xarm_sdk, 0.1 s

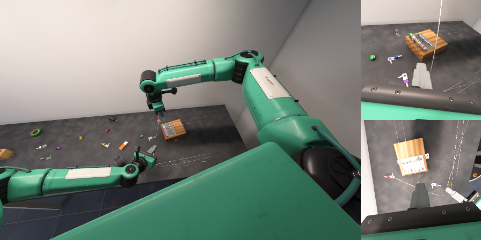R 556 -96 262, 0 -12 -99, -100 3 0, 0. L 460 -7 114, 65 -60 -47, -68 -73 0, 0. Base. Head -22 51. Camera 126 -28 750, 57 -23 -78, -38 -93 0
right.set_servo_cartesian([556.4, -96.3, 262.0, -179.7, -6.9, -91.7])
right.set_gripper_position(0)
left.set_servo_cartesian([459.6, -6.7, 114.2, 179.8, -62.1, -42.8])
left.set_gripper_position(0)
base.move(0.0, 0.0, 0.0)
head.move(-22.1, 51.4)

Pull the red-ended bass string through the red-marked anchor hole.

right.set_servo_cartesian([561.0, -124.8, 280.1, -180.1, -6.5, -92.0])
left.set_servo_cartesian([459.6, -6.4, 114.1, 179.9, -62.0, -42.9])
